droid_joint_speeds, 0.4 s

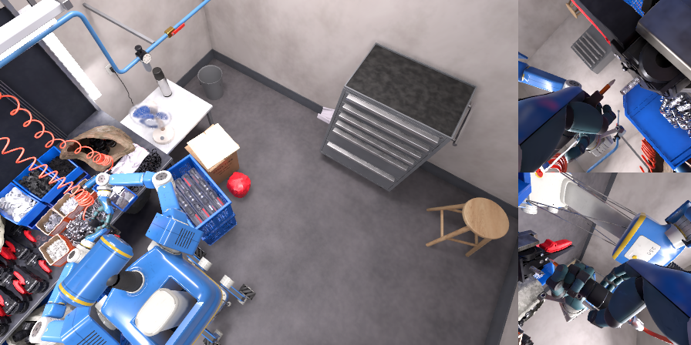R joints 56 41 -54 71 -32 91 4, 519 -19 189, -1 98 -22, -100 -1 0, 48, tips 15 16 124, 21 78 125, 4 79 125. L joints 42 45 -64 96 -6 23 -28, 562 -51 130, 75 -66 -2, 66 75 0, 0, tips 35 -64 102, 20 -38 69, 5 -35 70. Torso joints 561. Base. Camera -360 -236 1559, 25 -33 -91, -81 -59 -1

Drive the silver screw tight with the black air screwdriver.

[0.00, 0.00, 0.00, 0.00, 0.00, 0.00, 0.00, 0.51, 0.000, 0.000, 0.000, 0.000, 0.000, 0.000, 0.000, 0.000, 0.000, 0.01, 0.01, 0.00, 0.01, 0.00, 0.00, 0.01, 1.00, 0.000, 0.000, 0.000, 0.000, 0.000, 0.000, 0.001, 0.001, -0.002, 0.000, 0.000, 0.000, 0.000]
